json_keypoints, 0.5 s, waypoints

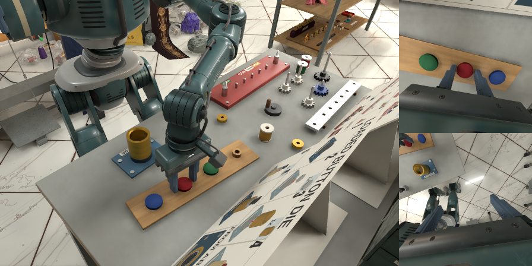R 256 -329 342, 0 0 -100, 0 -100 0, 110. L 516 -75 25, 0 -1 -100, 0 -100 1, 43. Base. Camera 853 -323 566, -55 48 -68, 63 78 3
{"right": {"points": [255.5, -328.7, 462.2, 255.6, -263.7, 342.2, 255.6, -393.7, 342.2]}, "left": {"points": [516.0, -74.1, 144.7, 516.1, -106.3, 24.9, 516.3, -43.5, 24.5]}, "base": [0.0, 0.0, 0.000]}

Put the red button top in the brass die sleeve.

{"right": {"points": [255.5, -328.8, 462.1, 255.6, -263.8, 342.1, 255.6, -393.8, 342.0]}, "left": {"points": [515.2, -74.6, 162.0, 515.4, -101.4, 42.1, 515.6, -48.6, 42.0]}, "base": [-0.1, 0.2, 0.000]}
